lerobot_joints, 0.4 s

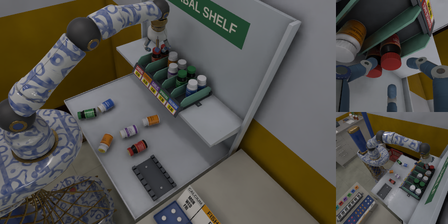R joints 7 46 24 58 3 63 -108, 696 140 1080, 21 36 -91, -45 86 24, 60, tips 0 -38 147, 32 19 147, -33 19 147. Torso joints 569. Base. Camera 142 -658 1728, 42 50 -76, 81 -59 5
{"j1.pos": 6.9, "j2.pos": 46.3, "j3.pos": 24.0, "j4.pos": 58.0, "j5.pos": 2.6, "j6.pos": 62.9, "j7.pos": -107.9, "grip.pos": 42, "thumb_x.pos": 0.0, "thumb_y.pos": -37.6, "thumb_z.pos": 147.1, "index_x.pos": 32.5, "index_y.pos": 18.8, "index_z.pos": 147.0, "middle_x.pos": -33.1, "middle_y.pos": 19.1, "middle_z.pos": 146.9, "t1.pos": 568.8, "forward.pos": 0.0, "left.pos": 0.0, "turn_left.pos": 0.0}

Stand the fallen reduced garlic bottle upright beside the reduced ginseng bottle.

{"j1.pos": 4.8, "j2.pos": 27.0, "j3.pos": 16.2, "j4.pos": 89.6, "j5.pos": 3.4, "j6.pos": 40.7, "j7.pos": -82.4, "grip.pos": 41, "thumb_x.pos": 0.0, "thumb_y.pos": -37.7, "thumb_z.pos": 147.1, "index_x.pos": 32.5, "index_y.pos": 18.9, "index_z.pos": 146.9, "middle_x.pos": -31.8, "middle_y.pos": 18.2, "middle_z.pos": 146.8, "t1.pos": 568.8, "forward.pos": 0.2, "left.pos": 0.1, "turn_left.pos": 0.0}
